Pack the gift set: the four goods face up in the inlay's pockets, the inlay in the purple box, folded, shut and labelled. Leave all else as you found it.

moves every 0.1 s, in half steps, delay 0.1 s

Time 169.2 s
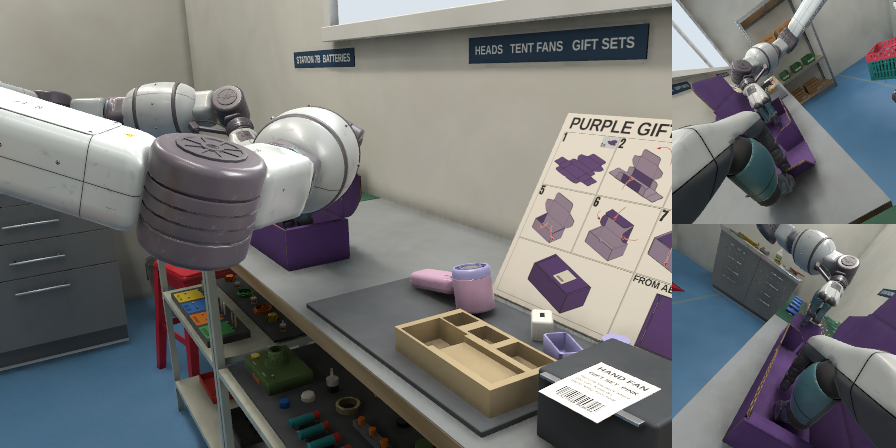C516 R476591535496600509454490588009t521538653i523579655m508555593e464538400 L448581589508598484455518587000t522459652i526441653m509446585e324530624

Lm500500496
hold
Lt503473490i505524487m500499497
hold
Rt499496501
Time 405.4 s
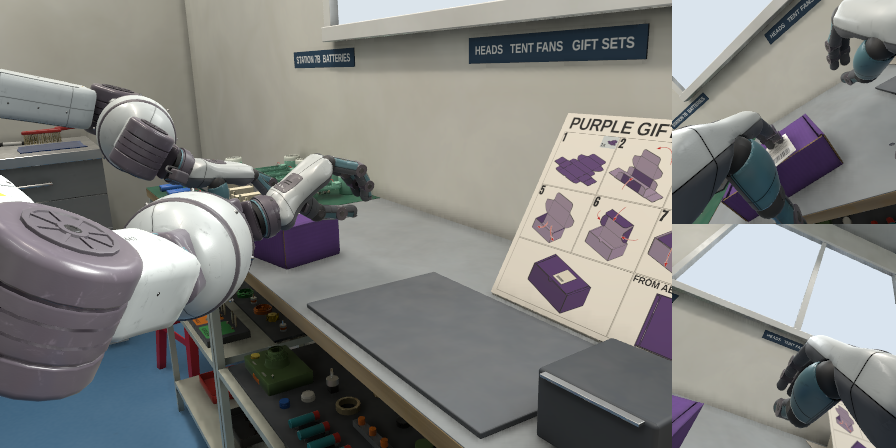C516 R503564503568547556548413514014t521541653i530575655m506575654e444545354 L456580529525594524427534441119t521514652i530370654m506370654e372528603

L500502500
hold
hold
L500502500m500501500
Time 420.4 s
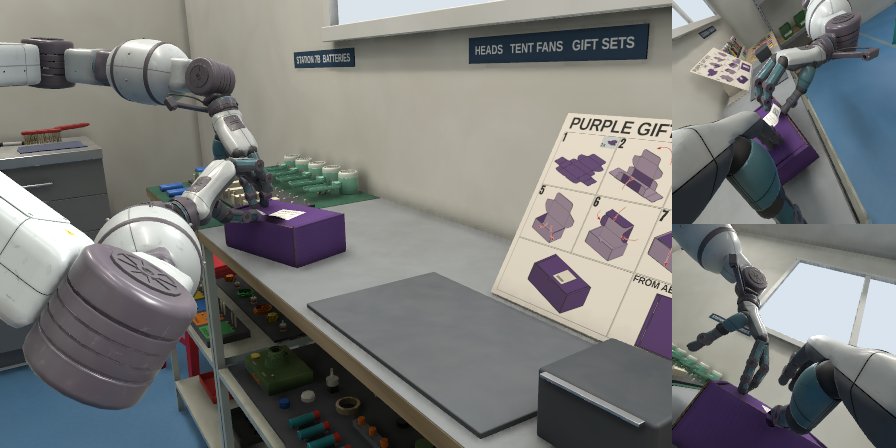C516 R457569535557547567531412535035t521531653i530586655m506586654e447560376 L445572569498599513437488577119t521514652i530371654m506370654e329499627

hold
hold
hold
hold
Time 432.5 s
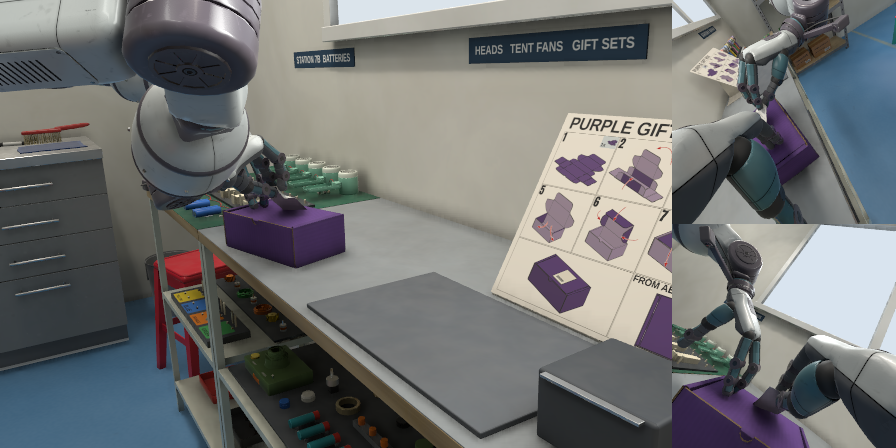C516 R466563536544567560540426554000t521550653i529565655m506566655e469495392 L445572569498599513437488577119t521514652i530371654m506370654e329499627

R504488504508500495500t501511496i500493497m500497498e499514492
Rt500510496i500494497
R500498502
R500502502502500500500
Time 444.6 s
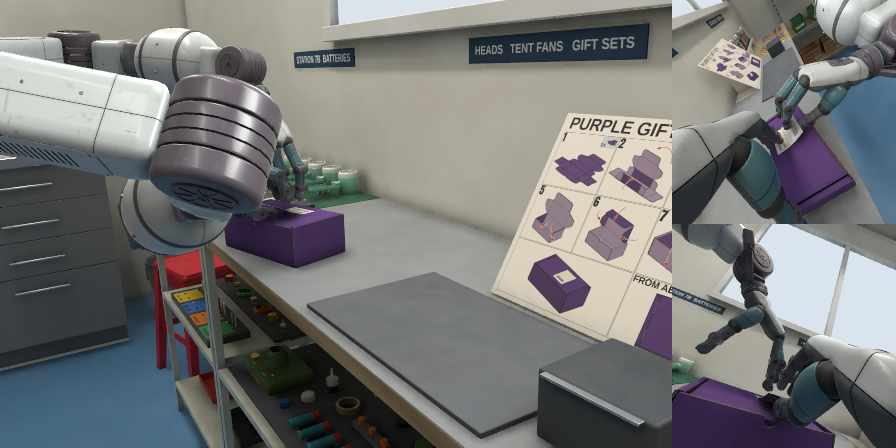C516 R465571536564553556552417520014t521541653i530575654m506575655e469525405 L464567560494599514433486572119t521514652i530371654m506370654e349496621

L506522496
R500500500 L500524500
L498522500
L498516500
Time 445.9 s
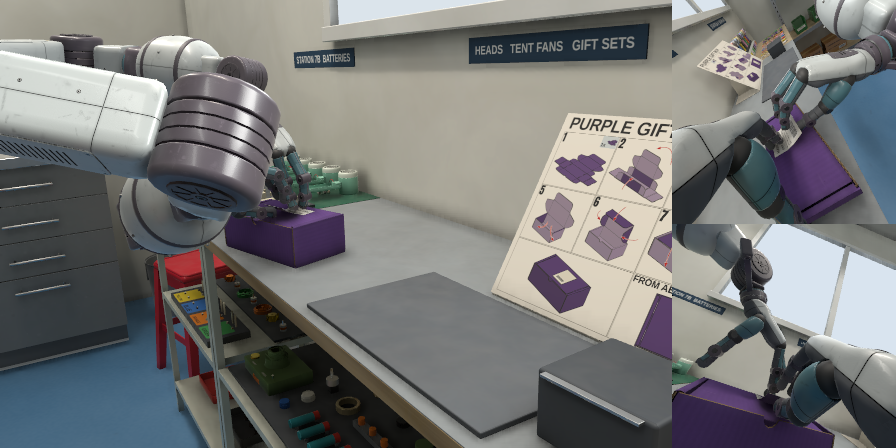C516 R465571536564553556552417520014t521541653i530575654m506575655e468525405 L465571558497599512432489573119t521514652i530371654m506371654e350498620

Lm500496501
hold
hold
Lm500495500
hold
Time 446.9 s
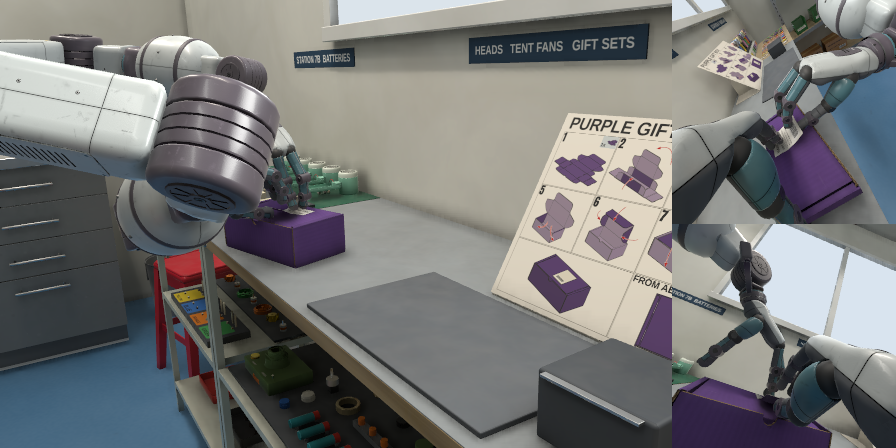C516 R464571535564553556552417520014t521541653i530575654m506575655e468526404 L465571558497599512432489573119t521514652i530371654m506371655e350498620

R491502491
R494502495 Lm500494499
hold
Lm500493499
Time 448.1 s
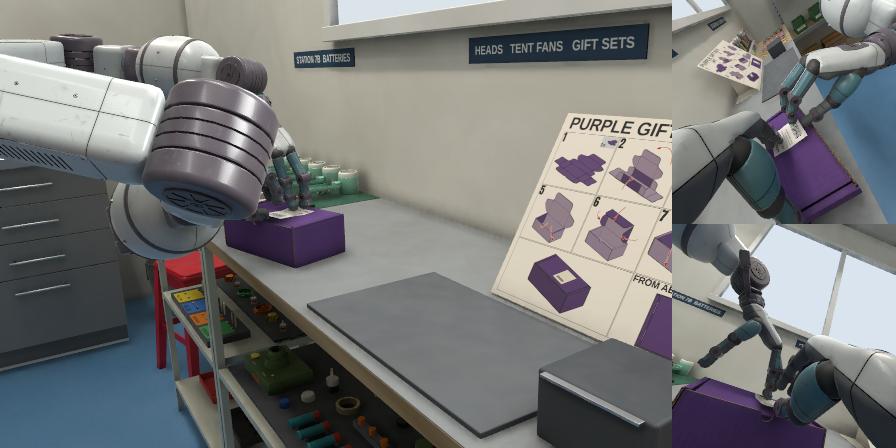C516 R462571533564552556551416519014t521541653i530575654m506575655e468527403 L465571558497599512432489573119t521514652i530371654m506368654e350498620

hold
Lm500496501
hold
Lm500497501
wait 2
Lm500497500
hold
R500500496502500498500t500497500i500502500m500502500 Lm500498500
R496496480t500494500i500506500m500506500
R499494462502500498500t500491500i500509500m500509500e499492466
R521488442504500496500t500489500i500511500m500511500e497478438
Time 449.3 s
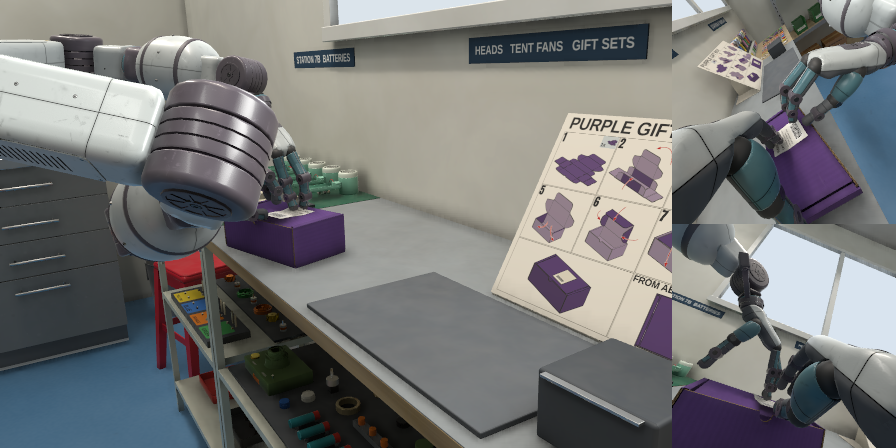C516 R461570531565551557550416518021t521537653i530579654m506579655e468526400 L465571558497599512432489573119t521514652i530371654m506369654e350499620

R545484432t500488500i500511500m500511500e493466414 L498506500
R564480428504500498500t500488500i500511500m500511500e486460401 L494490495m500499500
R570478428t500489500i500511500m500511500e481456397 L485478485
R577474431500500500500e477452396 L467476467m500501500
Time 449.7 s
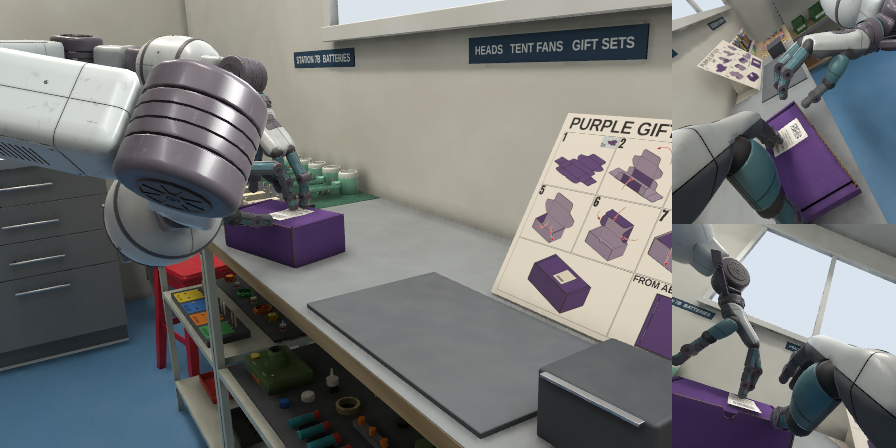C516 R468567519566548558549414517045t521525653i530591654m506591655e466521387 L464571558496599512432488572119t521514652i530371654m506367655e350498620

R583470433496500502500e472448400 L454488456m500502500
R587468435496500504500e466450403 L456504459
R589468436496500504500e462454405 L472516474
R591470436496500504500e461456415 L487528489
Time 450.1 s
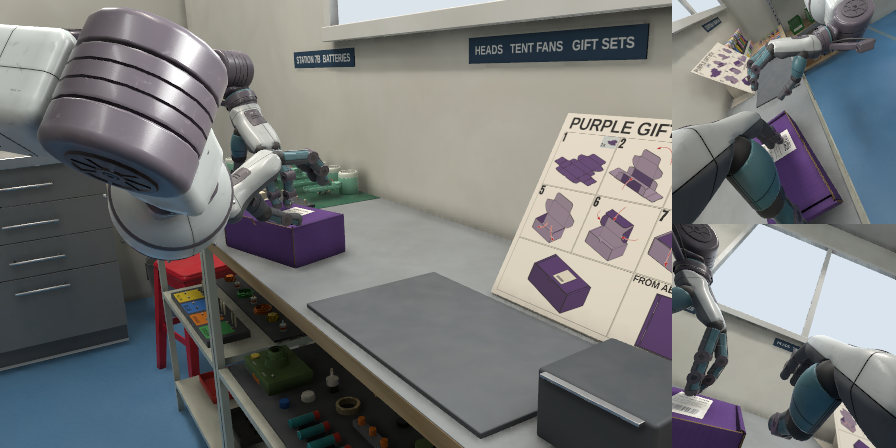C516 R487561504565550557550415518060t521518653i530598654m506598655e458509362 L456568550495599514432486572119t521514652i530371654m506369654e347496621

R582474443496500504500 L498530496
R549484464 L500520500
hold
hold
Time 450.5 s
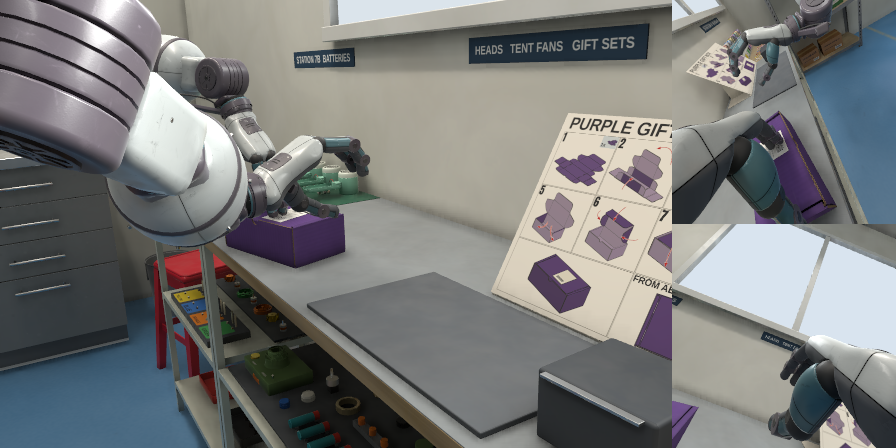C516 R499556494564553556552417520060t521518653i530598654m506598655e453504352 L455572549496599513432487572119t521514652i530371654m505371654e346497622

L500506500
L506490496
L511480489
L518484480e529482488
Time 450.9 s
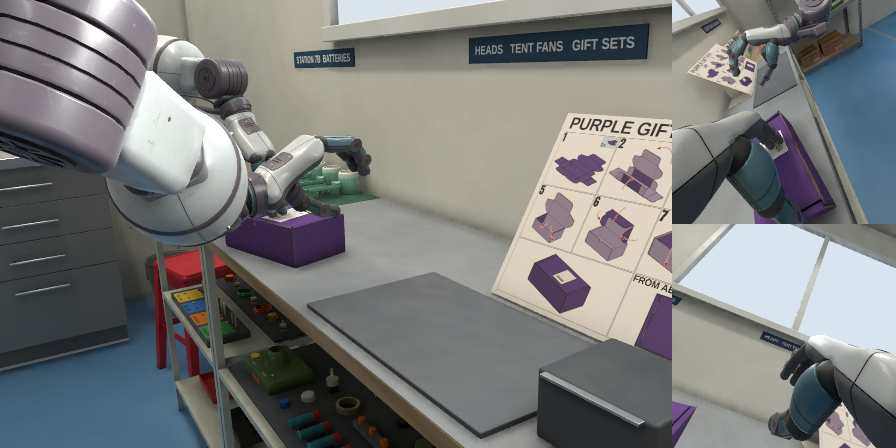C516 R499557494564553556552417520060t521518653i530598654m506598655e453505352 L455571549495599513432488572119t521514652i530371654m506370654e347497621

L518502478
L513520487
L506526498
L500518502
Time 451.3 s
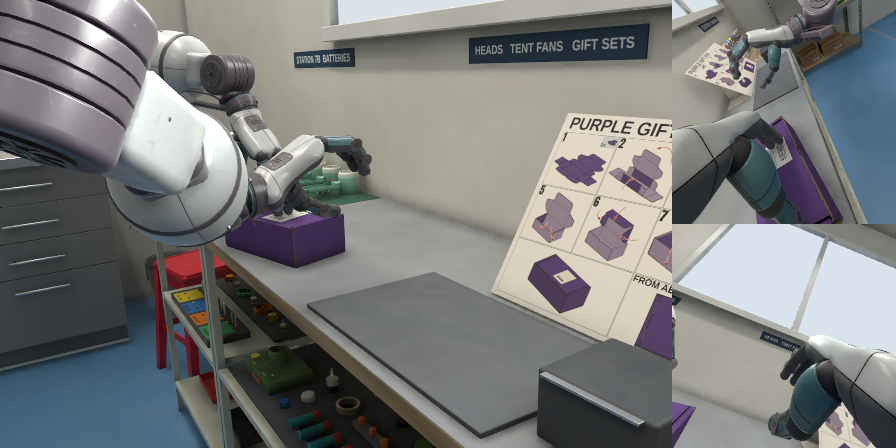C516 R500557494564553556552417520060t521518653i530598654m506598655e453504352 L459571546494599514432486572119t521514652i530371654m506370654e352496619

hold
hold
L502506502
L506490505m500500501
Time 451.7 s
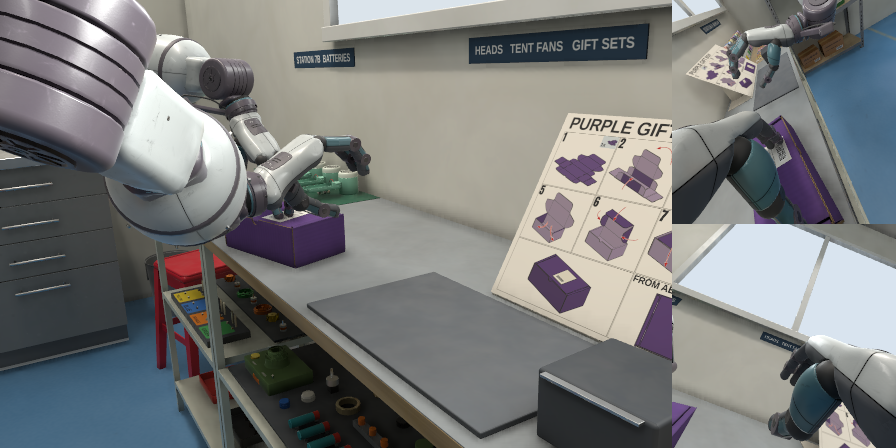C516 R499556494564553556552417520060t521518653i530598654m506598655e453504353 L459572546496599513432488573119t521514652i530371654m506370654e351497620

L515480515
L533478529
R500498500 L542490541e517496493
L542502541e517500493
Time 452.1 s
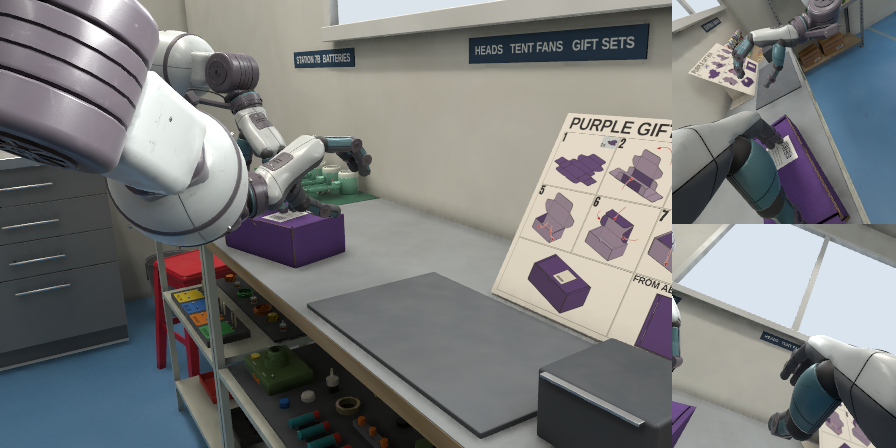C516 R499557494564553556552417520060t521518653i530598654m506598655e453504353 L462569548495599513433487573119t521514652i530371654m506370655e352496619

L531508532
L517504515
hold
L500500500
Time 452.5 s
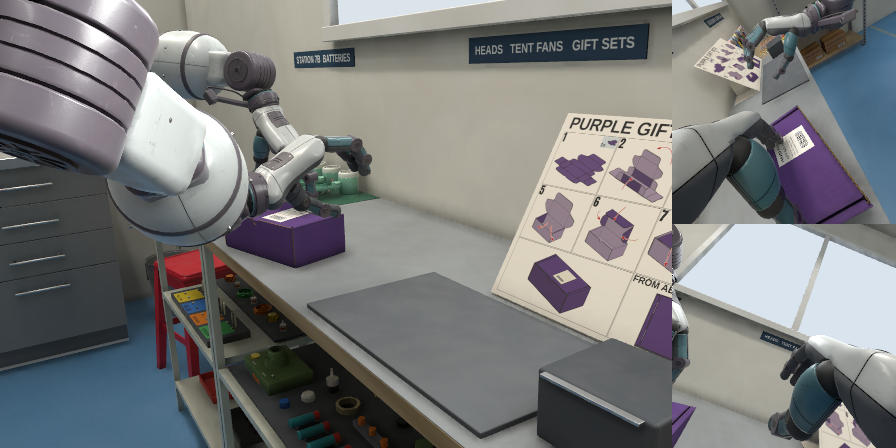C516 R500556494564553556552417520060t521518653i530598654m506598655e453505352 L468569555494599513433486572119t521514652i530371654m506370655e355497618

hold
hold
hold
hold
R498500500
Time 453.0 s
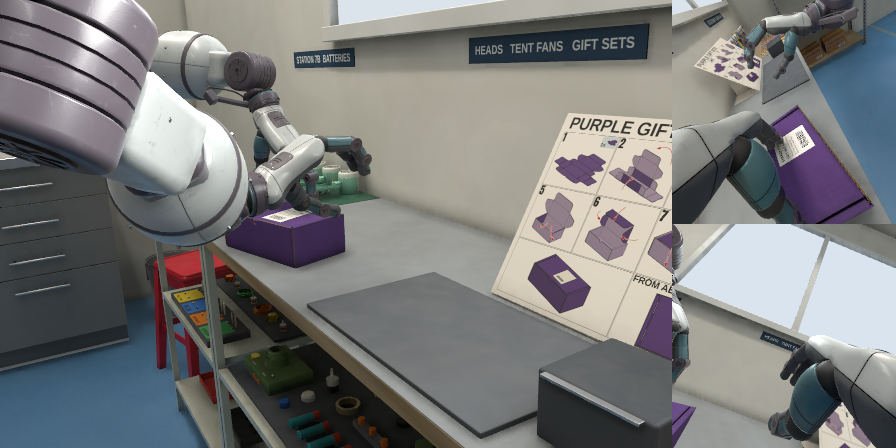C516 R500556494564553556552417520060t521518653i530598654m506598655e453505352 L468570555494599514432486572119t521514652i530371654m506370655e355497618

hold
hold
hold
L500512500
L500522500
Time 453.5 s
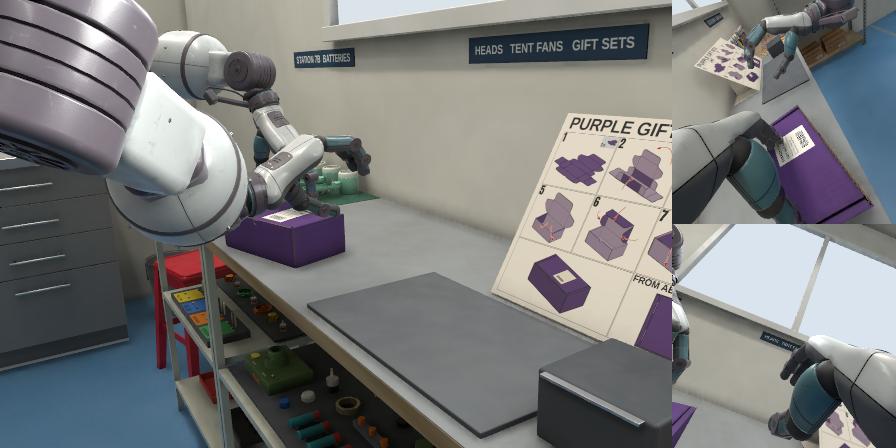C516 R499556494564553556552417520060t521518653i530598654m506598655e453505352 L468570555494599514432486572119t521514652i530371654m506370655e355497618

L500520500
L498514500
hold
L498510502
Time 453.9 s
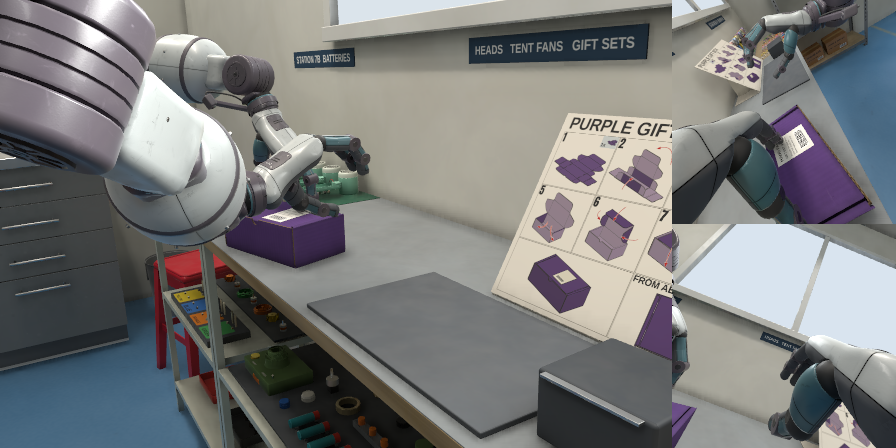C516 R499556494564553556552417520060t521518653i530598654m506598655e453505352 L468571554496599512432488572119t521514652i530371654m506371654e355498618

L496498504m500499500
L491484511
L478482524
L465486537e465490515
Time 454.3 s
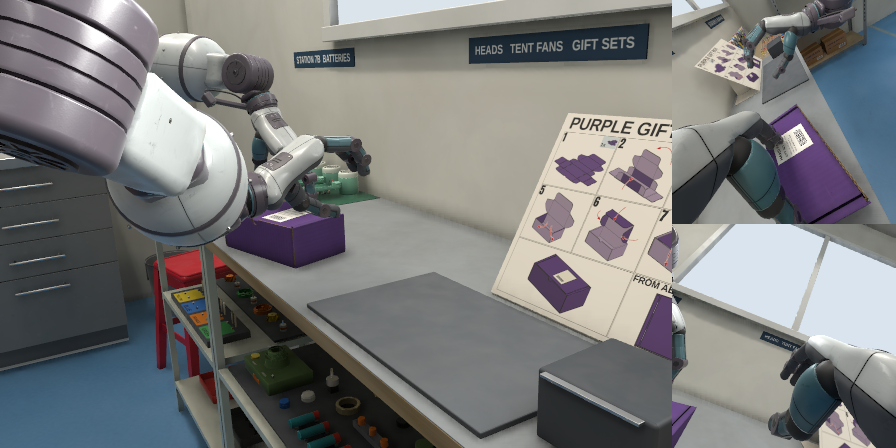C516 R500557494564553556552417520060t521518653i530598654m506598655e453505352 L467569557495599513432487572119t521514652i530371654m506369654e353497619

L463502535e463494515
L474510526
L489520511
L498524504
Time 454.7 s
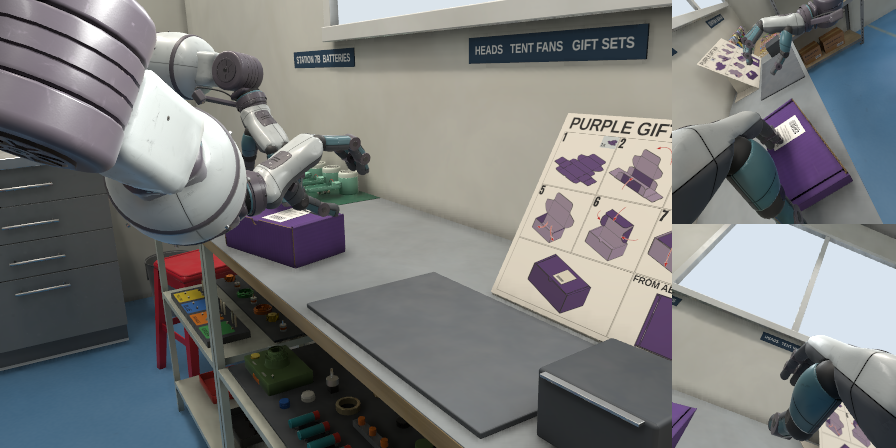C516 R499556494564553556552417520060t521518653i530598654m506598655e453504352 L461570562495599514432486572119t521514652i530371654m506370654e347497621

L502516500
hold
Lm500498501
L498508500
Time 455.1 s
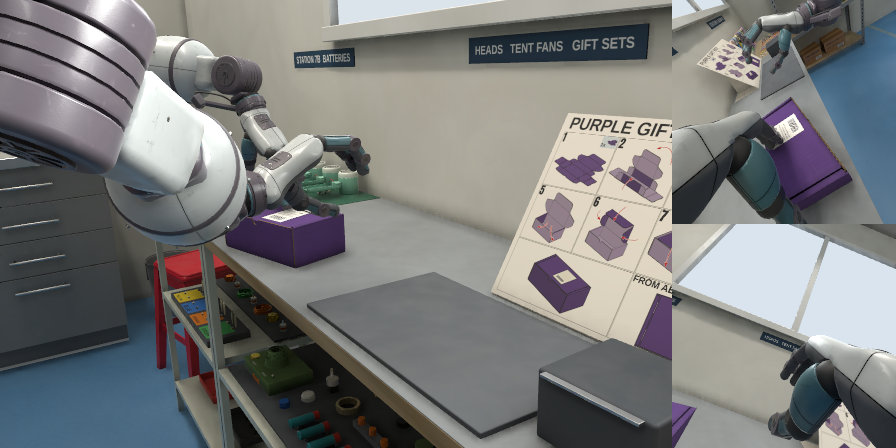C516 R499556494564553556552417520060t521518653i530598654m506598655e453505352 L461571562496599513432488573119t521514652i530371654m506371654e346498622

L494496495m500498501
L487484485
L471482470
L458486459m500501500e484482505
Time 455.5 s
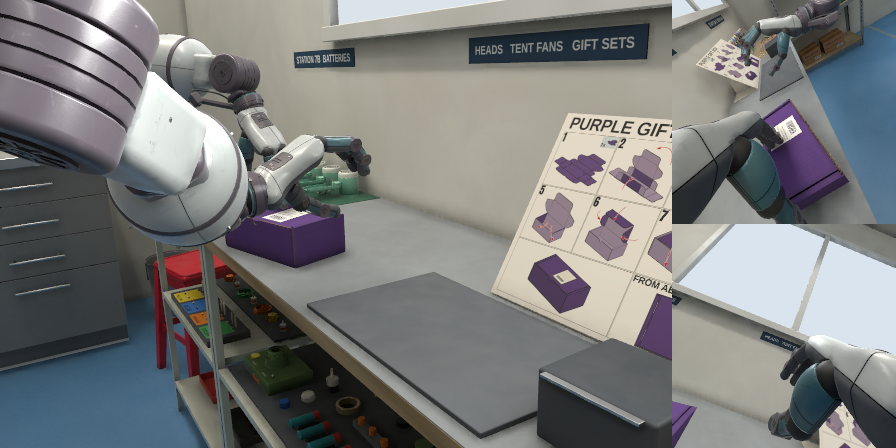C516 R499556494564553556552417520060t521518653i530598654m506598655e453505352 L459569560495599513432487572119t521514652i530371654m506369655e345497622

L457500461e484488505
L469510470
L485522485
L496526494
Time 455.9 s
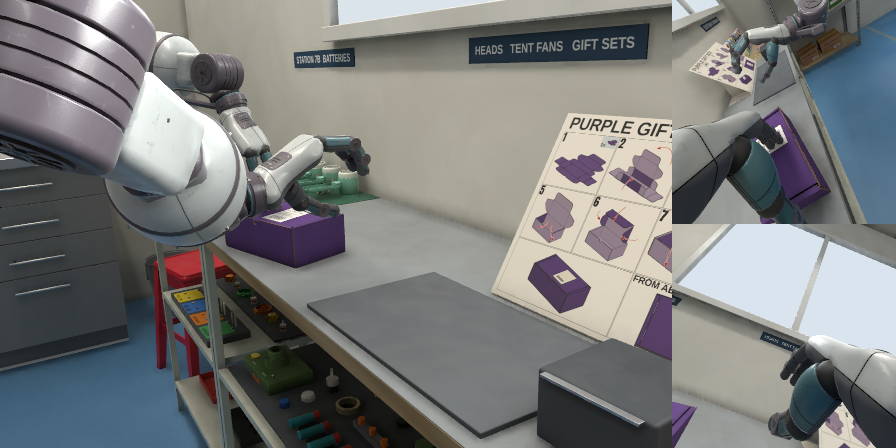C516 R499556494564553556552417520060t521518653i530598654m506598655e453505352 L452570553495599514432486572119t521514652i530371654m506369655e342496623

L500520500
hold
hold
hold
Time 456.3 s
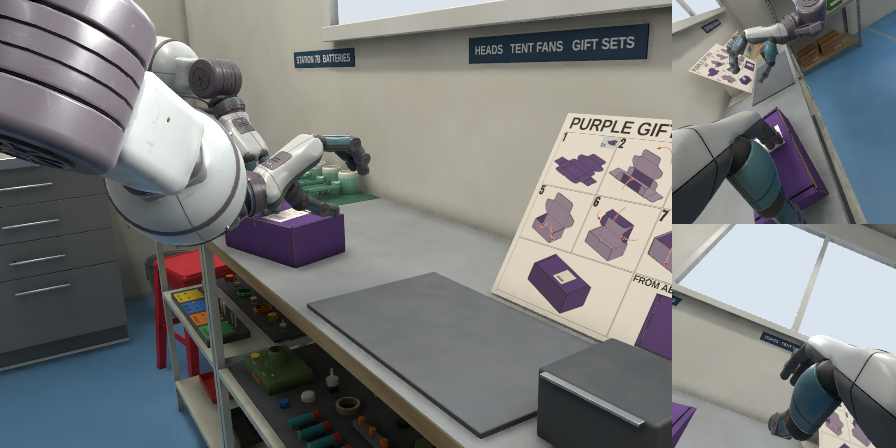C516 R499556494564553556552417520060t521518653i530598654m506598655e453505352 L452572553496599513432488572119t521514652i530371654m506370654e342497623

hold
hold
L498482502m500498501
L495454506e496470500
L482428520
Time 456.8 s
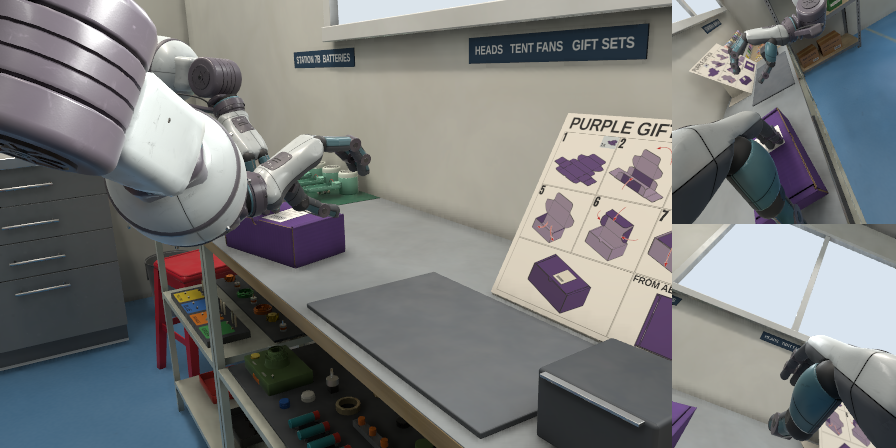C516 R499556494564553556552417520060t521518653i530598654m506598655e453505352 L451570554495599513432488572119t521514652i530371654m506369655e341497624

L463422533m500501499
L444424549
L437422557e421472517
L433424562e415472515
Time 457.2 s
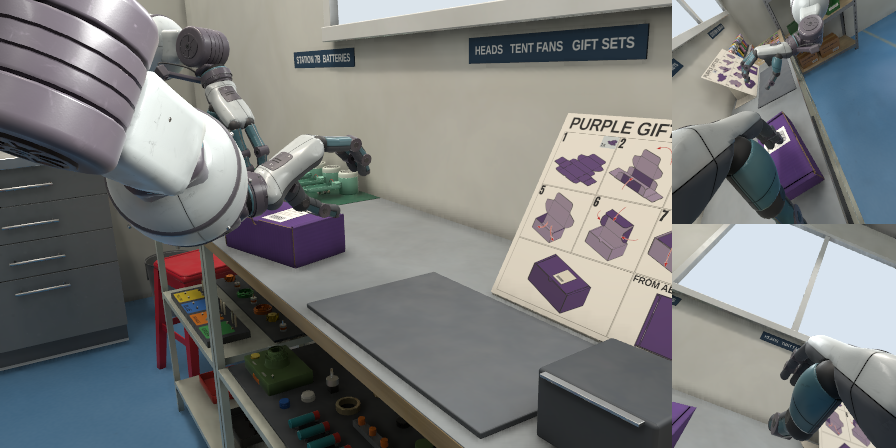C516 R499556494564553556552417520060t521518653i530598654m506598655e453504352 L442553562495599514432486572119t521514652i530371654m506370654e328490627

L439428557
L459454538
hold
L500498502
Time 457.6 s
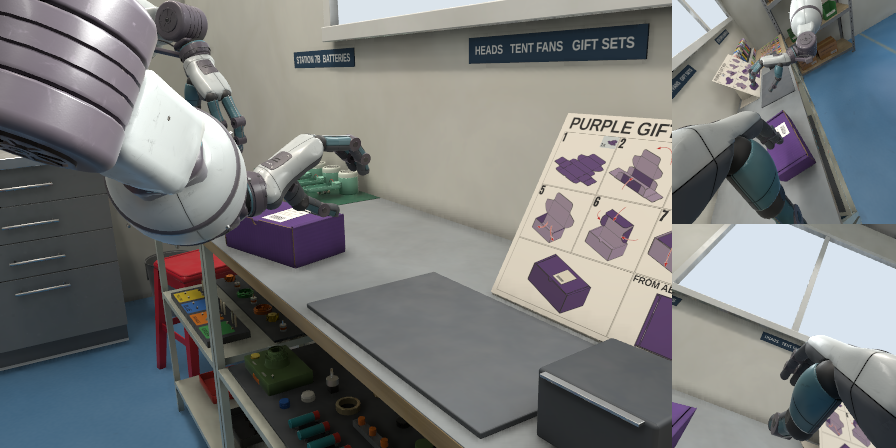C516 R499556494564553556552417520060t521518653i530598654m506598655e453504352 L433543571495599514432487573119t521514652i530371654m506370654e317487629

hold
hold
hold
hold
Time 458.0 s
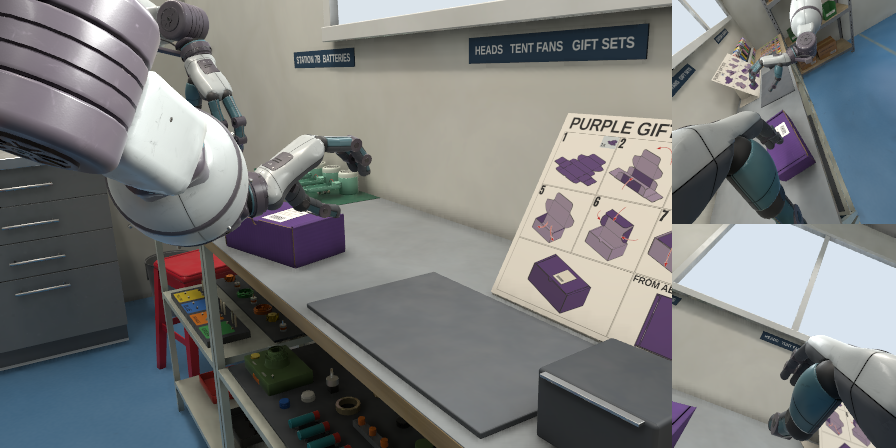C516 R499556494564553556552417520060t521518653i530598654m506598655e453504352 L434543570494599514432486572119t521514652i530371654m506370654e318487628

hold
L500500500
hold
hold
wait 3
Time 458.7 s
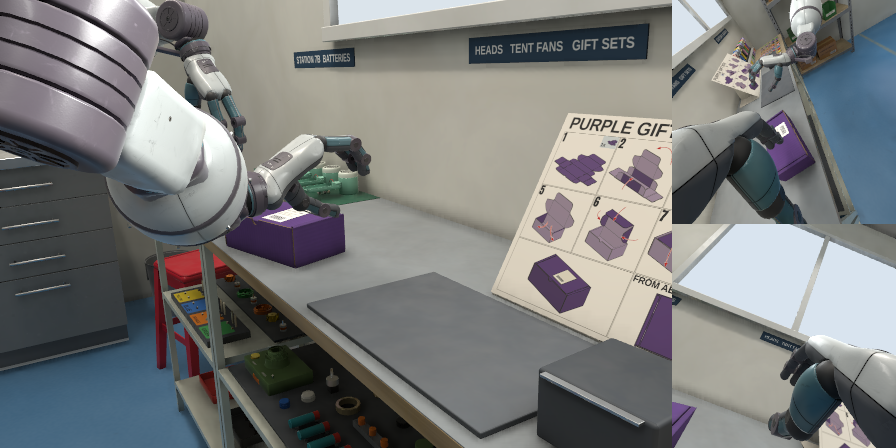C516 R499556494564553556552417520060t521518653i530598654m506598655e453504353 L433542571494599514432486572119t521514652i530371654m506370654e317487628

hold
hold
hold
L502500500
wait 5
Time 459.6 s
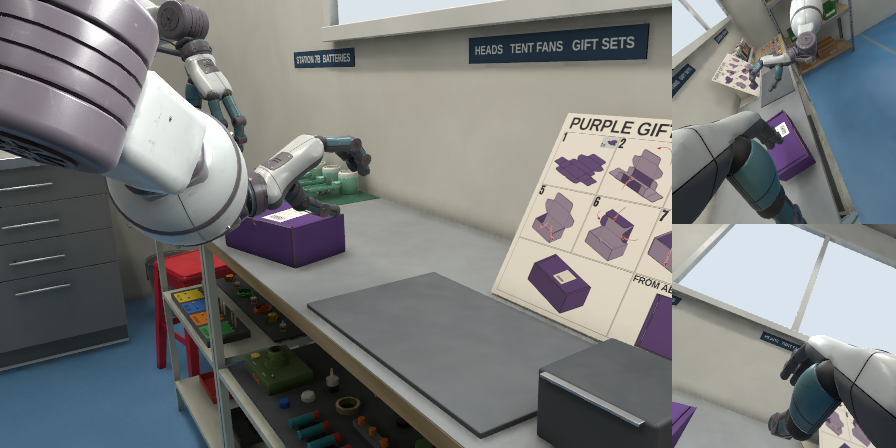C516 R499556494564553556552417520060t521518653i530598654m506598655e453504353 L434543571494599514432486572119t521514652i530371654m506370654e318487628

hold
hold
hold
hold
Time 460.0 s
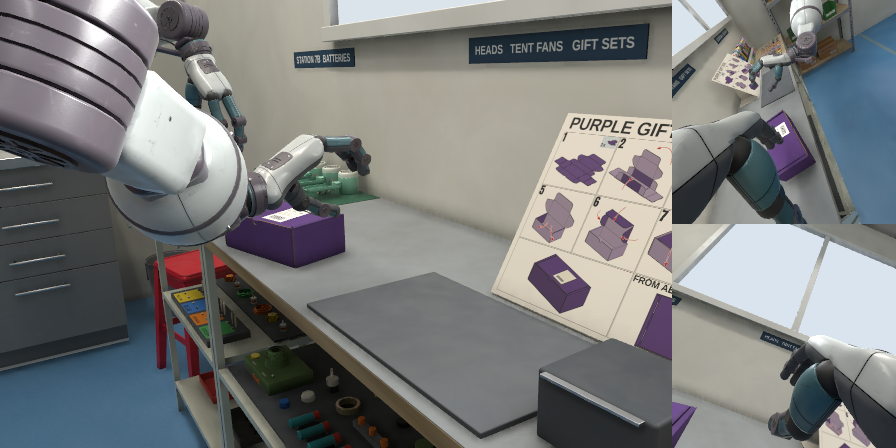C516 R499556494564553556552417520060t521518653i530598654m506598655e453504353 L434543571494599514432486572119t521514652i530371654m506370654e318487628

hold
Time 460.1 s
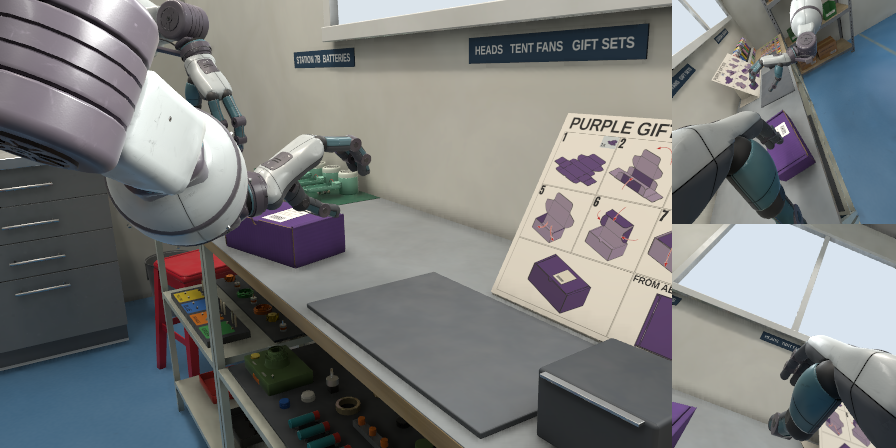C516 R499556494564553556552417520060t521518653i530598654m506598655e453504353 L434543571494599514432486572119t521514652i530371654m506370654e318487628

hold
hold
hold
hold
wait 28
done
